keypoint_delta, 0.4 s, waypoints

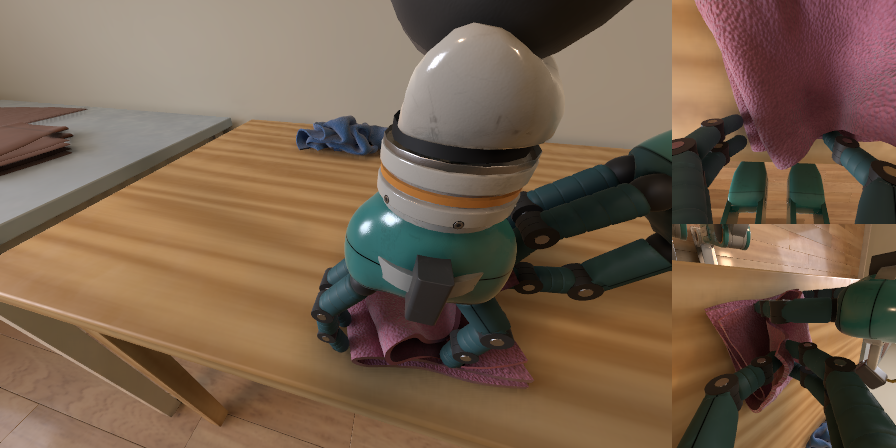R 131 148 125, -65 74 18, -72 -67 18, 0, tips 0 -9 146, 12 5 148, -12 6 147. L 52 209 98, 1 100 -1, 97 -1 -25, 78, tips 0 48 145, 12 -49 146, -12 -46 146. Base. Head 14 39. Camera 231, 0 63 78, 100 0 0

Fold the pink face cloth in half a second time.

R500500500t500512494i500490496m500491496 L502502499475501506520499494t500486500i500511500m500508500 B500500500 E500500
